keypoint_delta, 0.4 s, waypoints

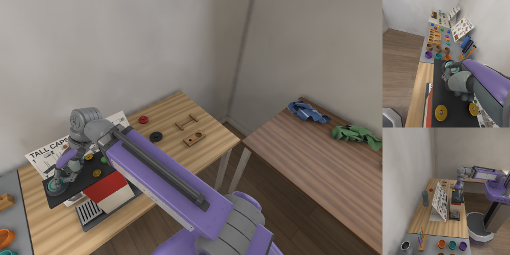R -379 585 283, 15 96 -25, -97 10 -22, 0, tips 33 78 94, 29 110 116, 6 29 74, -8 26 69, -19 29 65. Base. Camera 894, 0 75 66, 100 0 0

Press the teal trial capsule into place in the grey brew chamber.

R499500516501501500501501500t500501500i500500500m500500500r500500500l501500500 B500500500
